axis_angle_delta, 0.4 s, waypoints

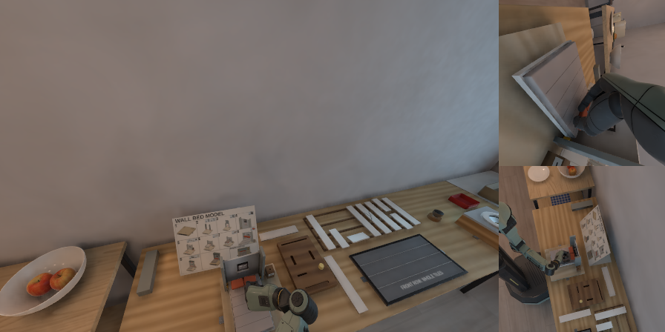R 366 -220 97, 65 -23 -73, 30 95 -4, 3, tips 20 40 148, 21 73 149, 8 52 87, -14 48 78. Base. Head -30 33. Camera 108 -45 935, 73 -41 -55, -50 -87 0

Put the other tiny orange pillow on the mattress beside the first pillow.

position: -0.6 0.2 0.3; rotation: -0.43 -0.45 0.78 0.3; gripper: 1.0; thumb: -0.1 -0.3 0.1; index: 0.0 0.3 0.1; middle: 0.0 0.0 0.2; ring: 0.0 0.0 0.2
base: 0.1 0.0 -0.1
